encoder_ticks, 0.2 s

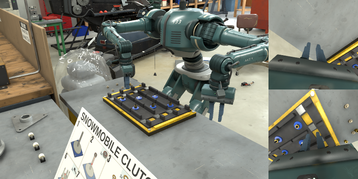R joints 91 11 -98 92 90 -82 100, 427 22 81, 1 0 -100, -33 -95 -1, 21. L joints 117 96 -118 99 87 -89 -145, 345 539 102, 1 0 -100, 51 -86 0, 21. Torso joints 315. Base. Camera 1019 1070 585, -48 -78 -40, -84 54 -5
3080,2173,931,3094,3072,1119,3186,21,3374,3135,708,3174,3040,1040,398,21,315,0,0,2048

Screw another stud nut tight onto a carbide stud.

3099,2237,920,3223,3076,1124,2942,21,3379,3135,715,3174,3041,1029,398,21,310,0,0,2048
